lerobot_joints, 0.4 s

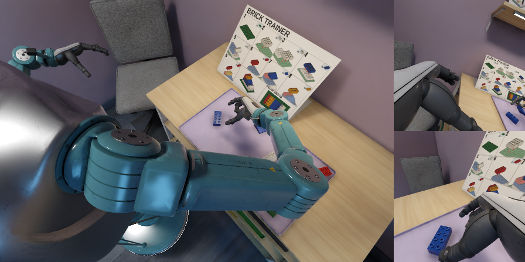R joints 45 62 -73 77 -33 34 141, 461 -288 70, -17 67 -72, 97 25 0, 52, tips 15 1 125, 15 93 126, 6 43 74. L joints -14 33 17 119 95 -53 13, 386 232 220, 5 -91 -41, -100 -2 -7, 96, tips 15 12 123, 21 -106 124, 4 -106 125. Torso joints 357. Base. Camera 22 -382 748, 41 24 -88, 41 -91 -5
{"right_j1.pos": 45.3, "right_j2.pos": 61.8, "right_j3.pos": -73.3, "right_j4.pos": 76.6, "right_j5.pos": -32.8, "right_j6.pos": 33.8, "right_j7.pos": 140.7, "right_grip.pos": 55, "right_thumb_x.pos": 15.0, "right_thumb_y.pos": 0.7, "right_thumb_z.pos": 124.7, "right_index_x.pos": 14.8, "right_index_y.pos": 92.9, "right_index_z.pos": 125.6, "right_middle_x.pos": 6.4, "right_middle_y.pos": 43.3, "right_middle_z.pos": 74.4, "left_j1.pos": -14.1, "left_j2.pos": 33.4, "left_j3.pos": 16.6, "left_j4.pos": 119.2, "left_j5.pos": 94.7, "left_j6.pos": -53.4, "left_j7.pos": 13.3, "left_grip.pos": 100, "left_thumb_x.pos": 15.1, "left_thumb_y.pos": 11.9, "left_thumb_z.pos": 123.1, "left_index_x.pos": 21.2, "left_index_y.pos": -105.6, "left_index_z.pos": 124.3, "left_middle_x.pos": 4.1, "left_middle_y.pos": -106.1, "left_middle_z.pos": 125.3, "t1.pos": 357.1, "forward.pos": 0.0, "left.pos": 0.0, "turn_left.pos": 0.0}

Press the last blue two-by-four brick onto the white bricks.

{"right_j1.pos": 46.2, "right_j2.pos": 59.7, "right_j3.pos": -73.6, "right_j4.pos": 73.5, "right_j5.pos": -33.5, "right_j6.pos": 36.9, "right_j7.pos": 139.6, "right_grip.pos": 55, "right_thumb_x.pos": 15.0, "right_thumb_y.pos": 0.9, "right_thumb_z.pos": 124.7, "right_index_x.pos": 14.8, "right_index_y.pos": 93.0, "right_index_z.pos": 125.6, "right_middle_x.pos": 6.4, "right_middle_y.pos": 43.3, "right_middle_z.pos": 73.7, "left_j1.pos": -14.1, "left_j2.pos": 33.3, "left_j3.pos": 16.6, "left_j4.pos": 119.2, "left_j5.pos": 94.7, "left_j6.pos": -53.4, "left_j7.pos": 13.3, "left_grip.pos": 100, "left_thumb_x.pos": 15.1, "left_thumb_y.pos": 11.9, "left_thumb_z.pos": 123.1, "left_index_x.pos": 21.2, "left_index_y.pos": -105.6, "left_index_z.pos": 124.3, "left_middle_x.pos": 4.1, "left_middle_y.pos": -106.1, "left_middle_z.pos": 125.3, "t1.pos": 357.1, "forward.pos": -0.2, "left.pos": -0.1, "turn_left.pos": 0.0}
